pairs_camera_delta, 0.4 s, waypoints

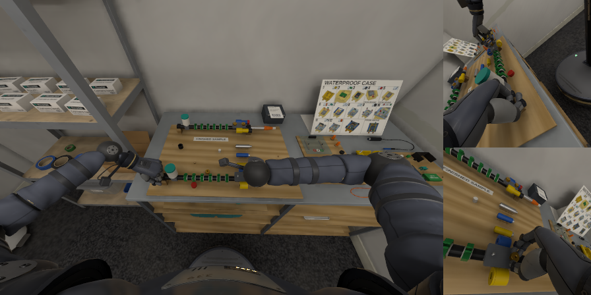R 117 116 618, 0 64 77, 36 -72 60, 13, tips 15 33 124, 24 61 125, 6 61 124, -10 43 56, -22 42 51. L -277 148 648, 2 63 78, -100 0 3, 0, tips 35 -65 102, 20 -42 64, 6 -40 64, -10 -37 59, -22 -37 55. Base. Head 2 50. Camera 632, 0 -64 -76

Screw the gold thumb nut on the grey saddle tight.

R: position x=-1 y=-2 z=+2 rotation rx=-0.1 ry=+2.5 rz=+3.1 grip=-13 thumb thumb_x=+3 thumb_y=+11 thumb_z=-3 index index_x=-1 index_y=-4 index_z=-1 middle middle_x=+0 middle_y=-2 middle_z=-1 ring ring_x=+0 ring_y=-1 ring_z=+0 little little_x=+0 little_y=+0 little_z=+0 | L: position x=-1 y=+8 z=+8 rotation rx=-1.2 ry=-0.9 rz=+0.4 thumb thumb_x=+0 thumb_y=-1 thumb_z=+0 index index_x=+0 index_y=+0 index_z=+0 middle middle_x=-1 middle_y=-1 middle_z=+3 ring ring_x=+0 ring_y=+0 ring_z=+0 little little_x=+1 little_y=+0 little_z=+0 | head pan=+0.1 tilt=+0.0
